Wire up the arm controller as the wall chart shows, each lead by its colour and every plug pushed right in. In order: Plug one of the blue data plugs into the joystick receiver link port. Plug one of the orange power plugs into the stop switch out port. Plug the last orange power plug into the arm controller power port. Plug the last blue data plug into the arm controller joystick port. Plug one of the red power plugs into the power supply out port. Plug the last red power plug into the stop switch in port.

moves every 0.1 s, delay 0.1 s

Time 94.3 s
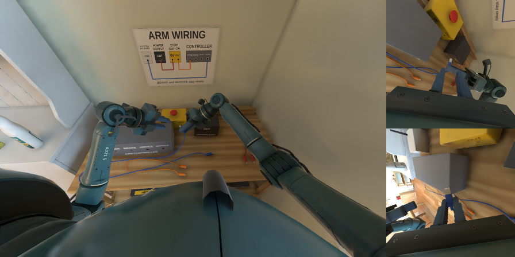C548 R491620351429569489564571531014e563589290 L475601346554570547564430531026e426612267

R503500499 B500502502
R504500500500501500500 B500503502
R505500500 B500504502
R507500500 B500504502
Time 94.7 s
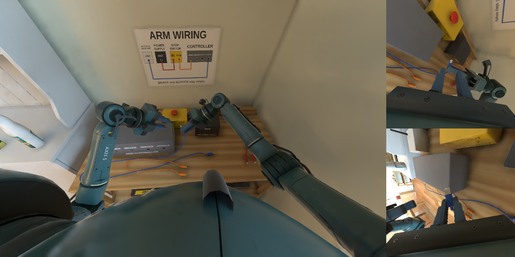C548 R493620351429569489564571531014e564589290 L475601346554570547564430531026e426612267

R507500499 B500505503
R508500499500501500500 B500505503
R509500499 B500506504
R510500500 B500507504
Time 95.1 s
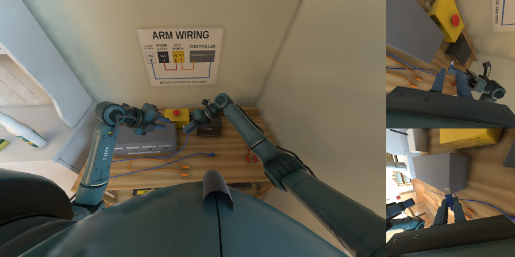C548 R496620350428569490564571530014e567590289 L475601346554570547564430531026e425612267

R511500500500501500500 B500508505
R512500499 B500508505
R514500499500501500500 B500508505
R515500499 B500509505
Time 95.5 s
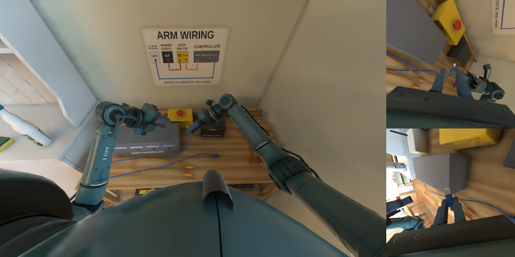C548 R500620350428569491565571529014e570591287 L475601346554570547564429531026e426612267

R516501498499501500500 B500510506
R515500498 B500511507
R516500498500502500500 B500511507
R518500499 B500512507
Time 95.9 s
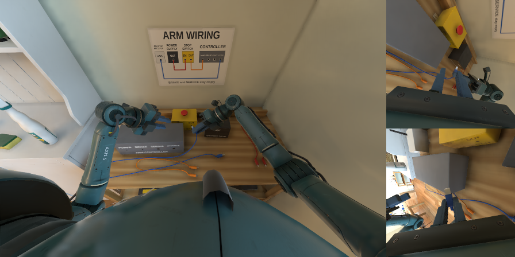C548 R507620349428569491565571528014e574592286 L475601346554570547564429531026e426612267

R519500498500502500500 B500512507
R519500498 B500513508
R520501497500501500500 B500513508
R520500497500501500500 B500514508
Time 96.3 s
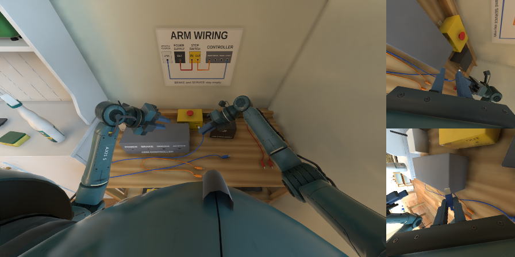C548 R514620349428569494566571526014e579594283 L475601346554570547564429531026e425612267

R521500497500502500500 B500514509
R522500497500502500500 B500515509
R523500497500502500500 B500515509
R523500497 B500516509
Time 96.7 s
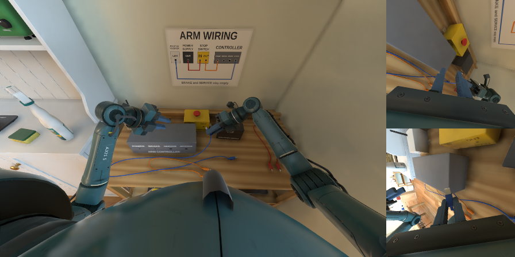C548 R523620347428569495566571525014e585594279 L475601346554570547564429531026e426612267

R523500496500502500500 B500516510
R524501496 B499516510
R524501495499502500500 B499516510
R525500495500502500500 B500517510
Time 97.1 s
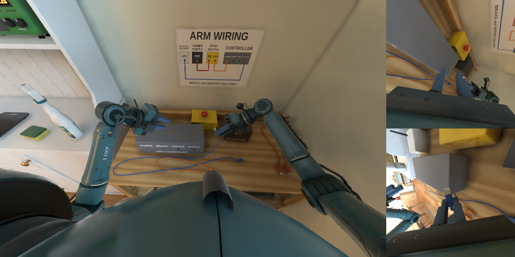C548 R533620346428569497567571523014e591595275 L475601346554570547564429531026e426612267

R526500495500502500500 B500517510
R526501495500502500500 B500517511
R526500495500502500500 B500517511
R526500494500502500500 B500518511
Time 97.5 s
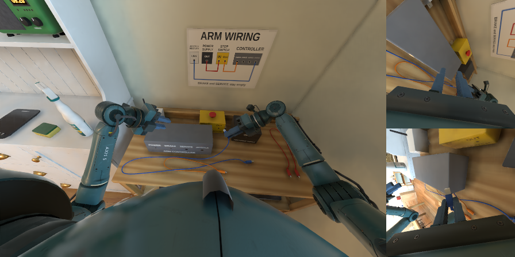C548 R544620343428569500567571521014e597595271 L475601346554570547564429531026e426612267

R526500494499502500500 B500518511
R527500494500502500500 B500519511
R527500494500502500500 B500518511
R527501493500502500500 B500518511
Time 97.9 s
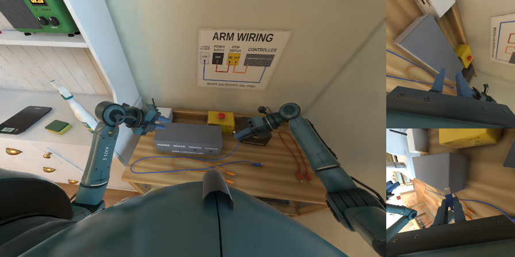C548 R555620341428569502568571519014e602594267 L475601346554570547564429531026e426612267

R527501493500502500500 B500518511
R527500493500502500500 B500519511
R527500493500502500500 B500519511
R527500493500502500500 B500518511
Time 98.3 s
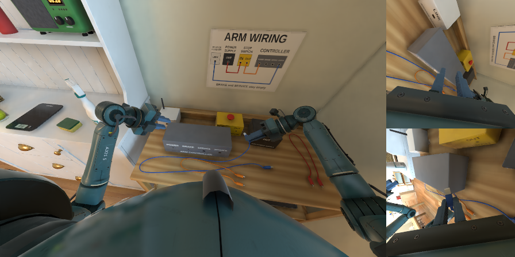C548 R566620338428569504568571517014e607593262 L475601346554570547564429531026e425612267

R527501492500502500500 B500518511
R527501492499503500500 B500518511
R526500492 B499519511
R525500492500502500500 B499518511
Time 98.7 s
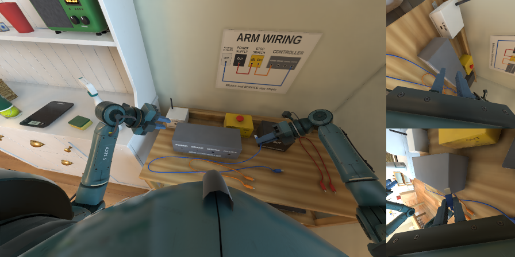C548 R577620335428569506569571515014e612591257 L475601346554570547564430531026e425612267

R526501491500502500500 B500518511
R526500491500502500500 B500517511
R525500492500502500500 B500517511
R524500491500502500500 B500518511
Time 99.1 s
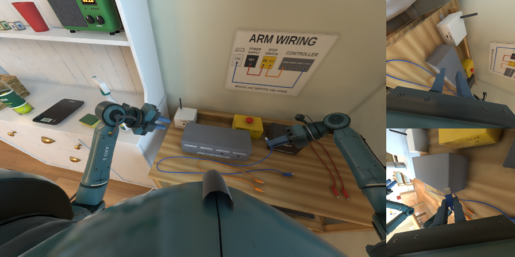C548 R588620331428569508569571513014e616589253 L475601346554570547564429531026e425612267

R524500491500502500500 B500518510
R524500492500502500500 B500517510
R524501491500502499500 B500516510
R523501491500502499500 B500516510
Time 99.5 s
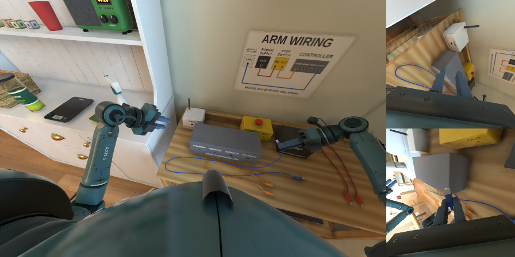C548 R598620327428569511569571511014e619587249 L475601346554570547564429531026e426612267

R522500491499502500500 B500516510
R521500491e507492494 B500515509
R521500492500502500500e507492493 B500515509
R521501492 B500514509
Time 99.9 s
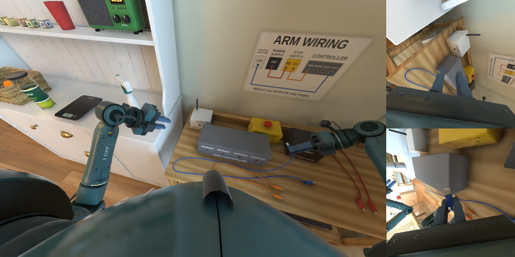C548 R607620324429569512570571508014e622584246 L475601346554570547564429531026e426612267

R519500492500502500500 B500514509
R519500492 B500514508
R518500492500502500500 B500513508
R517500492 B500512508
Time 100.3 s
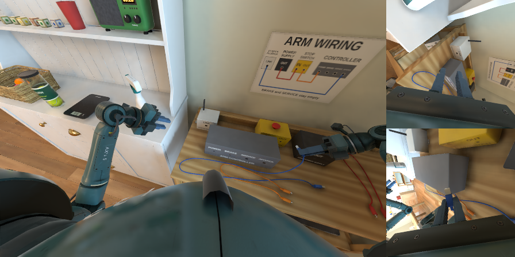C548 R616620320429569514570571507014e624582244 L475601346554570547564430531026e425612267

R517500492500501500500 B500512507
R516501493500501500500 B500512507
R515500494 B500511507
R514500493500501500500 B500510506
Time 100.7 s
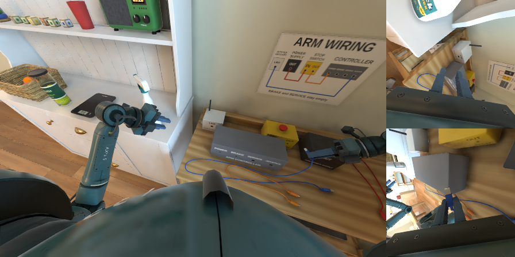C548 R623620317429569516570571506014e625580242 L475601346554570547564430531026e425612267

R514500493500502500500 B500510506
R512501494 B500510505
R511500495 B500509505
R511500495 B500508505
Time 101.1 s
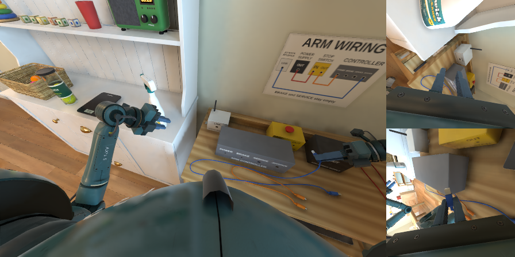C548 R628620314429569518570571504014e626579242 L475601346554570547564430531026e425612267

R511500495499501500500 B500507505
R509500495 B500506504
R508500496500501499500 B500506503
R507500497 B500505503
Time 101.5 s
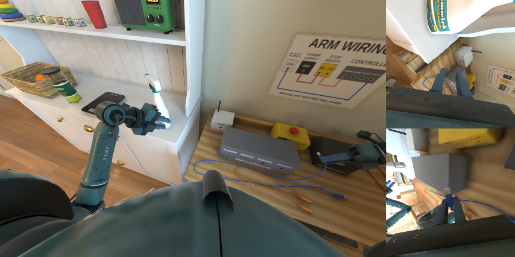C548 R632620312430569518570571503014e627578242 L475601346554570547564429531026e426612267

R506500497500501500500 B500505503
R505500497 B500504503
R504500498 B500503502
R503500499 B500502501
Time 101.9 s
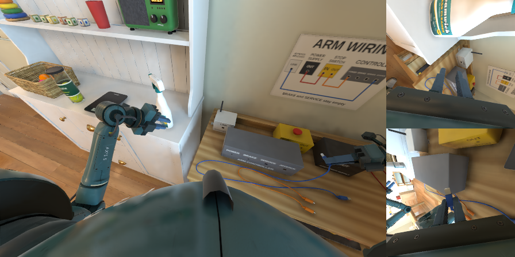C548 R635620311430569519571571502014e627577241 L475601346554570547564429531026e426612267

R503500499 B500502501
hold
hold
hold
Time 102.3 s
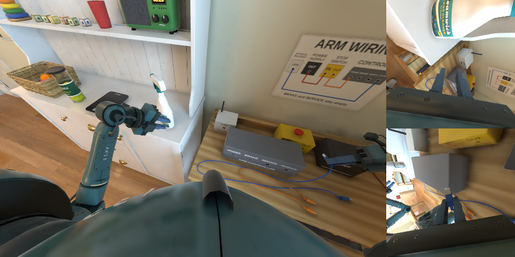C548 R636620310430569519570571502014e628577242 L475601346554570547564430531026e426612267

R499500500
R493500501500501499500
R484500502500501497500
R469500504499502495500
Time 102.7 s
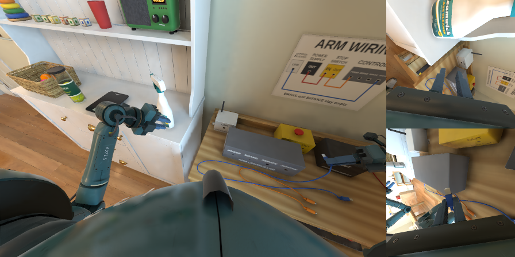C548 R635620310431569519571570502014e628577241 L475601346554570547564430531026e425612267

R456500505498503494500
R448500506498504493500
R446499507499504492500
R445499508499504492500
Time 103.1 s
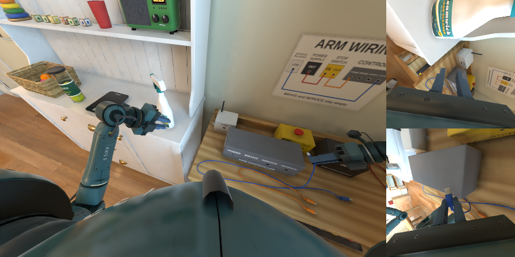C548 R619621313438576519577563497014e627579231 L475601346554570547564430531026e426612267

R444500508499504492500
R445501509499504493500
R445500511499504493500
R446501513499504492500
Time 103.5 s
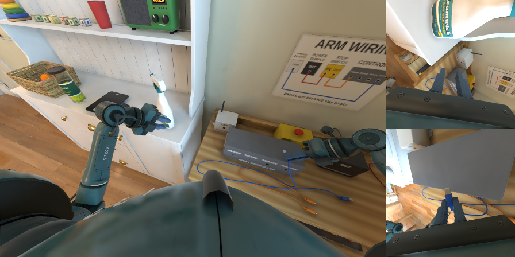C548 R596621316449584521584553492014e625582230 L475601346554570547564430531026e426612267

R447502515499504492500
R447503516499504492500
R447503516499504492500
R447503516499504492500
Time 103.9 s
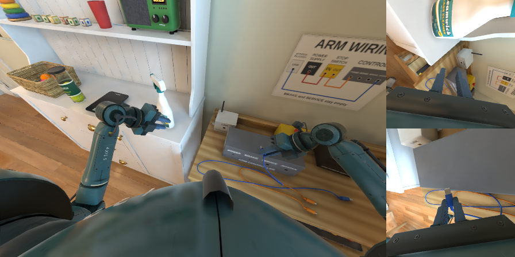C548 R574622322461589522589543486014e619589241 L475601346554570547564430531026e426612267

R447503516499504492500
R447503516499504492500
R447503516498504492500
R449504517498504492500
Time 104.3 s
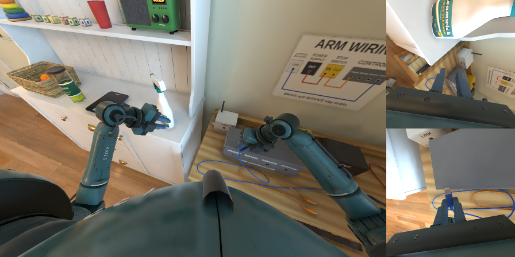C548 R552624329473594522593531480014e606596258 L475601346554570547564430531026e425612267

R452505519499504492500
R463511525500504492500
R476517532499503492500
R491523539499503492500
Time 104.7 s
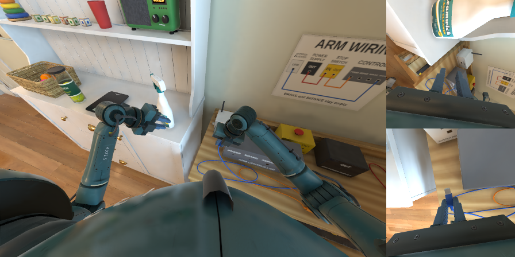C548 R533627338486597521594519473014e588598274 L475601346554570547564430531026e426612267

R504525544500504492500
R518523545500504492500
R527520544500504492500
R530519539500503493500
